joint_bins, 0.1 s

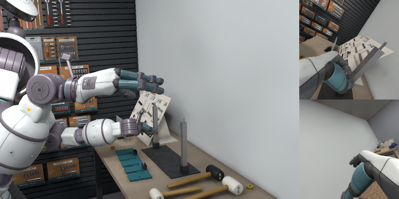R joints -2 29 71 138 46 -59 68, 397 -667 533, 94 9 -34, 21 -92 34, 119, tips 21 -14 152, 30 130 154, 6 130 155. L joints 36 12 -36 96 -46 -92 152, 752 176 114, 88 13 -47, 17 -98 5, 15, tips 23 -39 153, 30 -75 155, 5 -74 154. Torso joints 512. Base. Camera 114 -1455 693, 35 91 -22, 93 -37 -4

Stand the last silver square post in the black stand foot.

128 128 128 128 128 128 128 255 128 128 128 128 128 128 128 128 128 128 128 128 128 128 128 128 2 128 143 133 129 118 132 127 125 130 128 128 128 128
